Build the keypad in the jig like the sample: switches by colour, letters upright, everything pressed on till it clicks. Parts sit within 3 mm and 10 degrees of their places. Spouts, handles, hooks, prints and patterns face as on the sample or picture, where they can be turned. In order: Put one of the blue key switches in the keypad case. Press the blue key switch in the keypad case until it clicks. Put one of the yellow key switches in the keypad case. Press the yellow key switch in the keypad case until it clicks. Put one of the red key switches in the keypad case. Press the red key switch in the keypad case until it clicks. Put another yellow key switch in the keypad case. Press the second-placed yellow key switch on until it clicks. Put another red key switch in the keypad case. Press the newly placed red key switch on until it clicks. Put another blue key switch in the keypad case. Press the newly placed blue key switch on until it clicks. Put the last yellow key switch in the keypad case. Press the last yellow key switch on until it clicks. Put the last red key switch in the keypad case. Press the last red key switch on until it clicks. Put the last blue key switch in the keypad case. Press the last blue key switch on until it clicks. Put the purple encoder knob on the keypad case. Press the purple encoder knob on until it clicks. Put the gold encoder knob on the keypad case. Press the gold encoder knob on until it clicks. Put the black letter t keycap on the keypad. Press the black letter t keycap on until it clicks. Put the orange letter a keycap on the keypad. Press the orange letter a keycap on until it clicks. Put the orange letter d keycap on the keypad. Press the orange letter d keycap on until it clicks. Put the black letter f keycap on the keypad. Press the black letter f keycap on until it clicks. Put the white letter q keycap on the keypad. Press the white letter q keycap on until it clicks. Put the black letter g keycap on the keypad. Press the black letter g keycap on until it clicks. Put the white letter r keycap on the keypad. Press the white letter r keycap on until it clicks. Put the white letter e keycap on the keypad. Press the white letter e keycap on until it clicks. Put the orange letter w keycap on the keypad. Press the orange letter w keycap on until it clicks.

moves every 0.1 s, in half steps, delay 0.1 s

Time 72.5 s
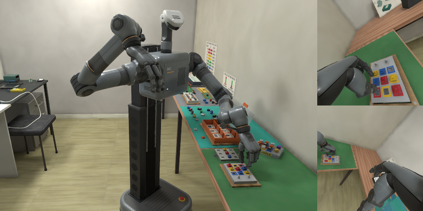C520 R488554449500600501574501433096t517487622i529606623m506607625r482607621e415567499 L597647474498600503455496589010t517471624i525433625m506457574r487460566e596605586

L496506520510500499500
L500516508507500502500
L500522500504500502500
L499526499
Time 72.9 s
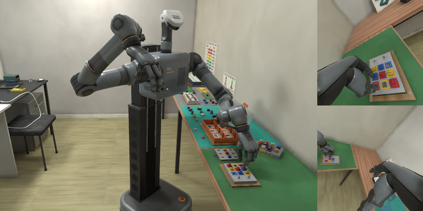C520 R488553450500600501574501433096t517487622i529606623m506607625r482607621e415567499 L596648477498600510455490589008t517471624i525438624m506457574r487460566e596604585

L499532501
L498536504
L498538507i501495502
L498534507i501494503
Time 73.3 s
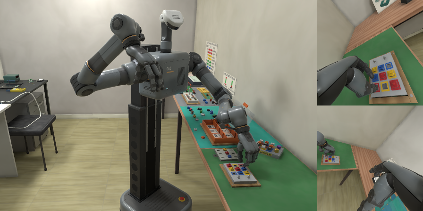C520 R488553450500600500574500433096t517487622i529606623m506607625r482607621e415567499 L597648477499600508455493589006t517471624i525440623m506457574r487460566e596604585

L498522507i501492504
L498506507
L498494507i501491503e508492500
L500486503i501492502
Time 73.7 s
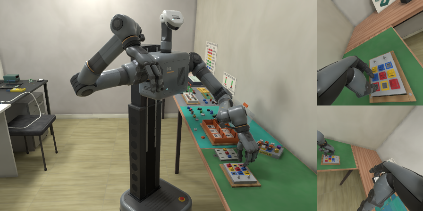C520 R488554450500600501574501433096t517487622i529606623m506607625r482607621e415567499 L596648478498600509455491589008t517471624i525437625m506457574r487460566e596604585

L501486499
Li500502499
Li500505498
hold
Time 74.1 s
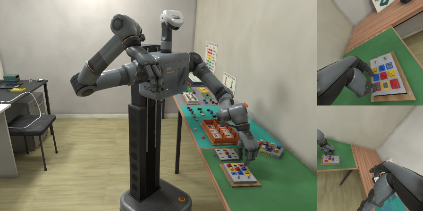C520 R488553449500600501574501433096t517487622i529606623m506607625r482607621e415567499 L596646478498599511455490589010t517471624i525433626m506457574r487460566e597603585

L499500501
L498496510499500499500
L498494521
L492492545496502498500
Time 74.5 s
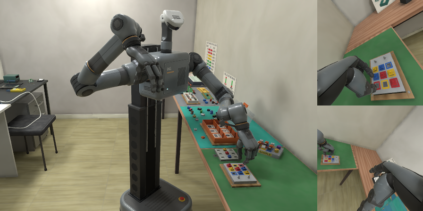C520 R488554449500600501574501433096t517487622i529606623m506607625r482607621e415567499 L596645479499599510455490589009t517471624i525436625m506456574r487460566e597603586

L486494570493504498500
L482498590492506500500
L479502601492506500500
L479508604492504500500
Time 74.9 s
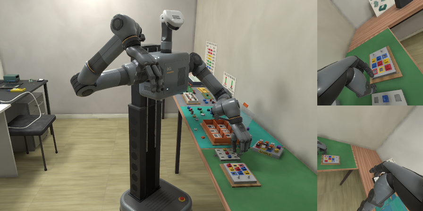C520 R488553449500600501574501433096t517487622i529606623m506607625r482607621e415567499 L592644498500600503459497591009t517471624i525436625m506456574r487460566e601610607

L479514598492504500500e504514608
L481516583494504500500
L485518563496504501500
L491522541497504500500
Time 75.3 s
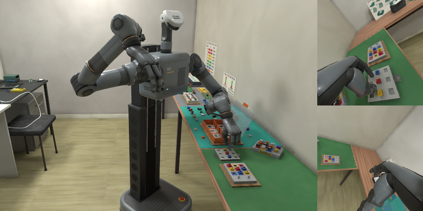C520 R488553450500600501574501433096t517487622i529606623m506607625r482607621e415567499 L588647514500600498461502592009t517471624i525436625m506456574r487460566e601612623

L496526522
L497526508
L499526501
L500518500
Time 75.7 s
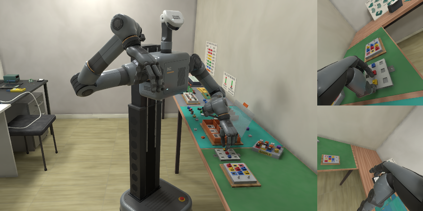C520 R488553449500600501574501433096t517487622i529606623m506607625r482607621e415567499 L587652519500600497462503593009t517471624i525436625m506456574r487460566e599613631

L500512500
hold
hold
hold
hold
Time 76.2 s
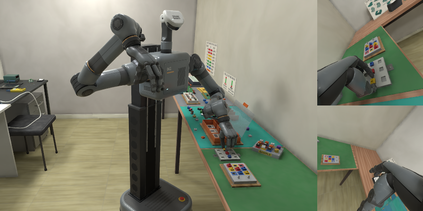C520 R488553449500600501574501433096t517487622i529606623m506607625r482607621e415567499 L587655518500600497462503593008t517471624i525437625m506456574r487460566e599614631

L500502500
hold
L500504500
hold
Li500499501
Li500498501
hold
hold
L503504500
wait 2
Lt500494500i500504500
Li500505500
Lt500494500i500505500
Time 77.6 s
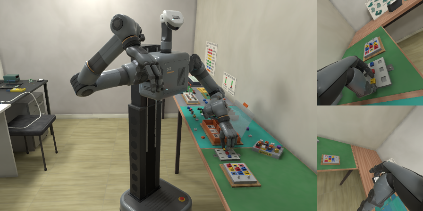C520 R488553450500600501574501433096t517487622i529606623m506607625r482607621e415567499 L587655518500600497462503593007t517470624i525437625m506456574r487460566e599614631

Lt500499499i499506499
Li499507499
Lt501493498i500505498
L500504500t501490498i500505498m500500497r500500497
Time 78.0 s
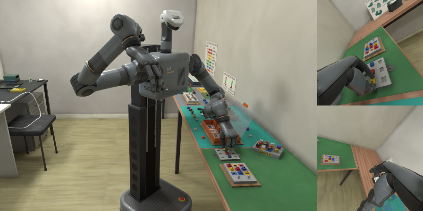C520 R488553449500600501574501433096t517487622i529606623m506607625r482607621e415567499 L588654518500600497462503593004t516469624i525441625m506456574r487460566e599614631

hold
Lt501491498m500500497r500500497
Lm500500497r500500497
L501500499m500500497
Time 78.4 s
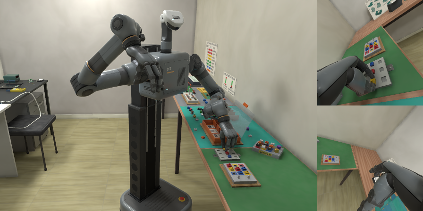C520 R488553450500600501574501433096t517487622i529606623m506607625r482607621e415567499 L588655518500600497462503593003t516468624i525442625m506456572r487460563e599614631

L501492499
L501478499
L502464496
L501462480500498500500
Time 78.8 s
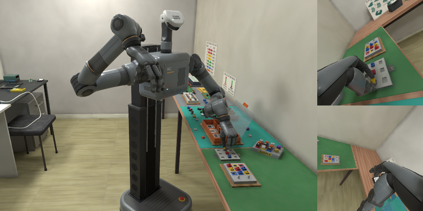C520 R488553449500600501574501433096t517487622i529606623m506607625r482607621e415567499 L588651518500600497462503593002t516467624i525441625m506456569r487460561e600613630

L502468460
L504476436
L505486414499498501500
L504492401e498490407
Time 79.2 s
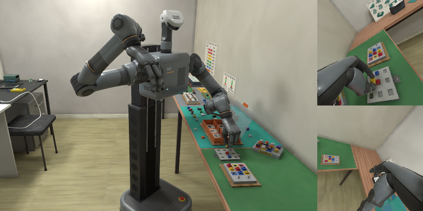C520 R488553450500600501574501433096t517487622i529606623m506607625r482607621e415567499 L588646510500600497461503592002t516467624i525441625m506456569r487460561e601613621

L504496401
L504500410499498499500
L503506424
L502512443t503493499m500500499r500499499
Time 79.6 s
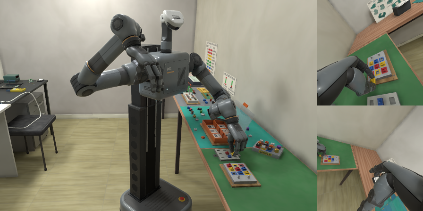C520 R488553449500600501574501433096t517487622i529606623m506607625r482607621e415567499 L589645487500600497460503592002t516467624i525441625m506456569r487460561e598610597

L503516465497500500500
L501516483
L500512494
L500508500
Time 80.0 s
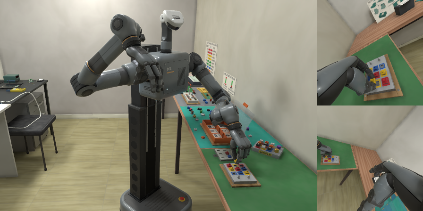C520 R488554449500600501574501433096t517487622i529606623m506607625r482607621e415567499 L590647480500600496460503592002t517467624i525440625m506456568r487459560e596609594

hold
hold
hold
L499502501499500499500
L497506503
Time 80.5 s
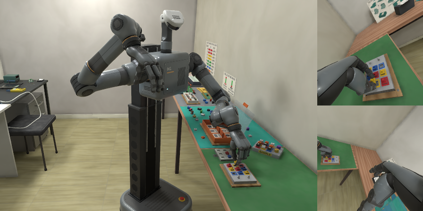C520 R488553449500600501574501433096t517487622i529606623m506607625r482607621e415567499 L590648480500600496460504591002t517467624i525440625m506456568r487459560e596610594

L497512503500500497500
L499516501
L500514500
L500508500
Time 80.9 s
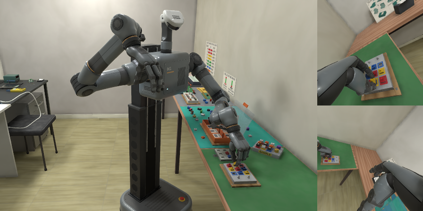C520 R488553449500600501574501433096t517487622i529606623m506607625r482607621e415567499 L589651480502600496460505591002t517467624i525440625m506456568r487459560e595611594

L499504501
hold
hold
L500500500t501497499i500503499
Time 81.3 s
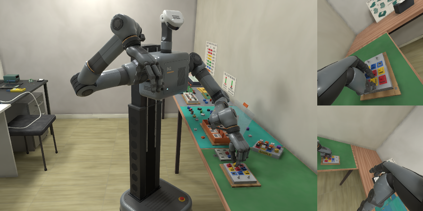C520 R488553450500600501574501433096t517487622i529606623m506607625r482607621e415567499 L589651480502600495460505591002t517466624i525440625m506456568r487459560e595611594

L500498500t501500500i500501500
Lt500501500i500499500
Lt500502500i500498500
L501498501t500502500i500497500
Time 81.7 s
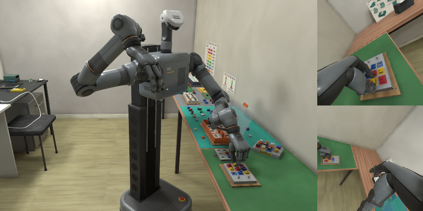C520 R488554449500600501574501433096t517487622i529606623m506607625r482607621e415567499 L589651480502600496460505591004t517468624i525439625m506456568r487459560e595611594

Lt500503500i500497500
L500500503503500500500t500504500i500496500m500500503r500501502
Lt500502500m500500505r500501504
L500498500t500501499m500500505r500501505
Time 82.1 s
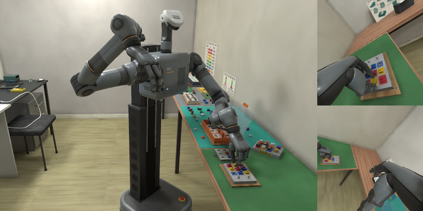C520 R488553449500600501574501433096t517487622i529606623m506607625r482607621e415567499 L589651480502600496460504592008t517471624i525437625m506457568r487459561e595611594

L500492500503500500500i500498500m500500504r500500504
L500480500507500502500i500498500
L499470501511500503500i500501500
L500476511514500503500r500500501
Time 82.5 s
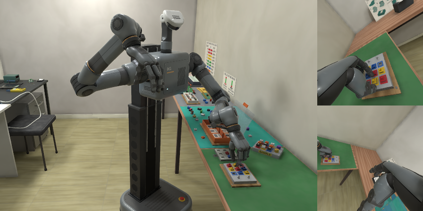C520 R488553449500600501574501433096t517487622i529606623m506607625r482607621e415567499 L589648481501600500460500592010t517472623i525434625m506457574r487460566e596609592

L499490523514500503500t500499500
L499496517
L500498506503500500500
hold
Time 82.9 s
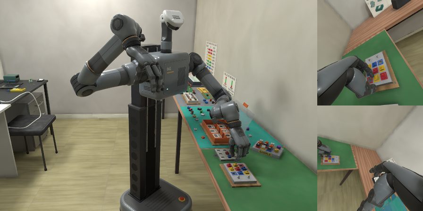C520 R488553449500600501574501433096t517487622i529606623m506607625r482607621e415567499 L589646484499600508460493591009t517471623i525436625m506457574r487460567e597608592

hold
L500508500503500500500
L500518500504500502500
L500524500e500498497
